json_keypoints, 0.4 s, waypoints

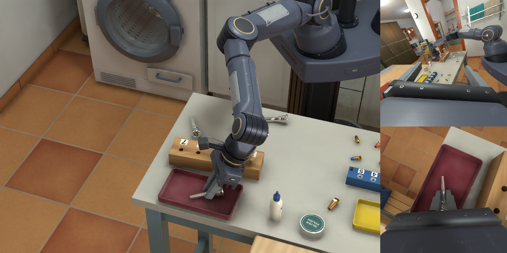R 488 -691 23, -8 -45 -89, -98 18 0, 13. L 468 92 286, -18 -98 -7, -89 20 -40, 110. Camera 1511 -1075 1252, -70 23 -68, 34 94 -3
{"right": {"points": [497.5, -637.4, 129.6, 503.6, -694.2, 22.8, 471.6, -688.3, 22.8]}, "left": {"points": [490.5, 209.6, 294.5, 410.4, 104.8, 259.8, 526.5, 79.2, 312.4]}}

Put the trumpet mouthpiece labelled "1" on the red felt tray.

{"right": {"points": [497.0, -638.0, 129.2, 516.5, -697.2, 22.4, 457.9, -686.4, 22.4]}, "left": {"points": [490.5, 209.7, 294.4, 410.4, 104.8, 259.7, 526.4, 79.3, 312.4]}}
